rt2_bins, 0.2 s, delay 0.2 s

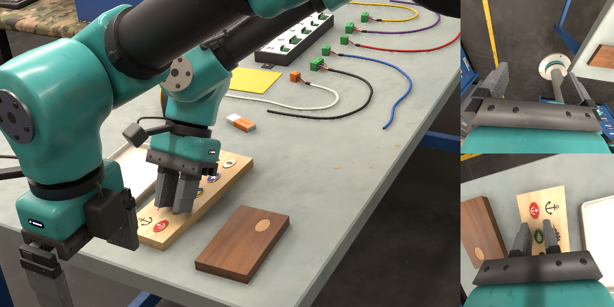R 749 123 856, 3 50 -86, 100 -5 0, 23. L 629 419 1004, 0 0 -100, 0 -100 0, 94. Camera 198 801 1452, 47 -72 -52, -86 -50 -9

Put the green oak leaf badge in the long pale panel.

0 121 125 151 128 128 128 78 128 128 128 128 128 128 0
